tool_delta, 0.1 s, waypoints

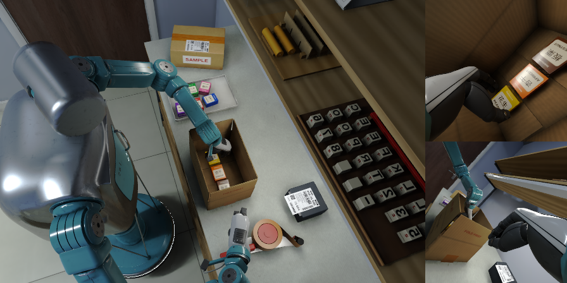R 118 929 253, 12 82 56, 18 -57 80, 0, tips 15 41 124, 21 51 126, 5 49 125. L 56 1116 561, -32 95 -2, -90 -31 -32, 56, tips 14 -11 124, 21 -83 126, 4 -82 125. Base. Camera 1161, 4 87 49, 100 -4 0

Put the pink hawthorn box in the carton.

R500501500501499501500t500502499i500498499m499499499 L496514456500500500501t500500500i500499500m500500500 B500500500
